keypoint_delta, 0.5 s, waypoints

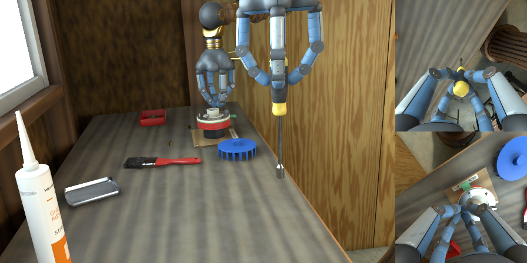R 41 324 1246, 0 100 0, -94 -1 -34, 6, tips 0 -13 179, 13 0 179, 0 13 179, -13 -1 179. L 131 133 653, 0 100 0, 21 0 98, 26, tips 0 23 177, 22 0 178, 1 -23 178, -21 0 177. Base. Camera 1383, -3 32 95, 100 9 0

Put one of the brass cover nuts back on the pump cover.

R500506499493500499505500503t500507496i491499495m500490494r509500495 L499500500498499486505500515t502484491i482497491m502523486r515500492 B500501500
